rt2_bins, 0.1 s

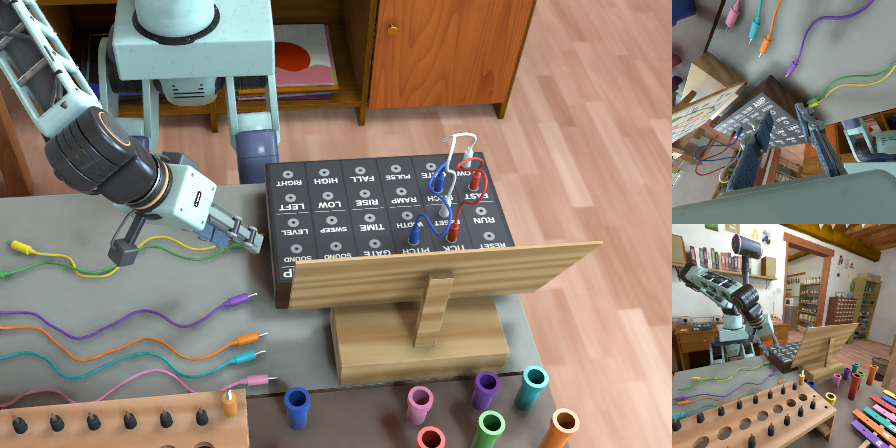R 530 83 132, -24 48 -84, -48 -81 -33, 42. Base. Camera 1192 105 933, -64 11 -76, 11 99 5

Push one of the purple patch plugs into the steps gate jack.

0 130 123 120 133 146 109 177 128 128 128
